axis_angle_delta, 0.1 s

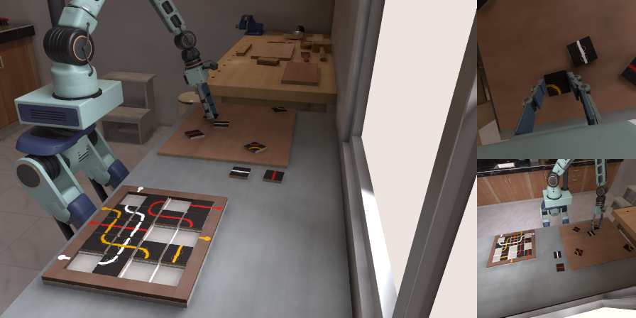R 383 319 42, 33 1 -94, 3 -100 0, 54. Base. Camera 761 -1087 573, -17 88 -45, 98 19 2

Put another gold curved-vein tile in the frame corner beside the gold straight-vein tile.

position: 0.0 0.0 0.4; rotation: 0.95 0.31 0.08 0.1; gripper: 4.7
base: 0.0 0.0 0.0
